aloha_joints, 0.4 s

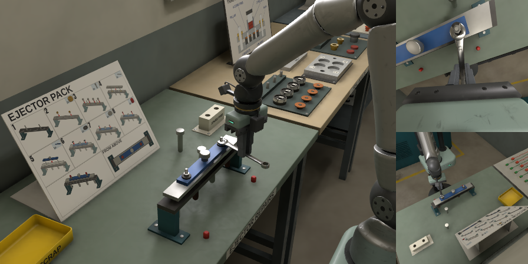R joints 28 13 13 120 -5 48 4, 435 -112 138, -1 0 -100, -27 -96 1, 13. Torso joints 516. Camera 11 841 795, 44 -74 -50, -86 -52 1
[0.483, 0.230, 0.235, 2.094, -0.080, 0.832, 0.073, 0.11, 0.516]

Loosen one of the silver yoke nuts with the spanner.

[0.577, 0.237, 0.304, 2.088, -0.096, 0.832, -0.102, 0.00, 0.516]
